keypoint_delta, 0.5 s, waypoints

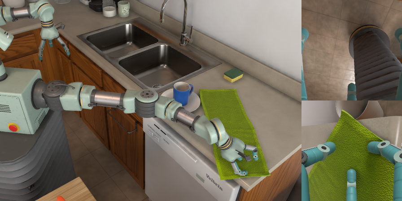R 381 908 756, 66 75 4, -75 66 -4, 60, tips 0 -38 146, 33 19 146, -33 18 146. L -517 807 1422, 0 100 0, 99 0 -12, 142, tips 0 82 147, 71 -41 147, -71 -41 147. Camera 936, 1 62 78, 100 -1 0

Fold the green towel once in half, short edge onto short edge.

R498503503485514500516487501t500511498i487493496m513493496 L500500500500500500500500500
